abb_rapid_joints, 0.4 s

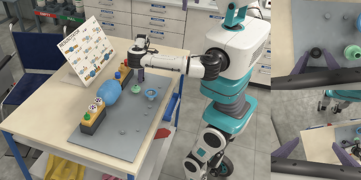R joints 145 37 -112 88 -48 105 -132, 406 -211 403, 0 0 -100, 0 100 0, 128. L joints 89 27 -103 86 -90 77 -92, 502 123 27, 0 0 -100, -48 87 0, 55. Torso joints 398. Base. Camera -293 1119 984, 50 -59 -64, -77 -64 -1
T_ROB_R: MoveAbsJ [145.2,37.3,-112.2,88.3,-48.0,105.2,-131.8], vmax, fine, tool0;
T_ROB_R: g_MoveTo 128.0;
T_ROB_L: MoveAbsJ [89.0,26.8,-102.6,86.0,-90.1,77.1,-91.7], vmax, fine, tool0;
T_ROB_L: g_MoveTo 55.1;
Set_torso [398.1];
Set_base [0.0,0.0,0.0];

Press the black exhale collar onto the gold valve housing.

T_ROB_L: g_MoveTo 30.1;
Set_base [-0.2,0.0,0.0];
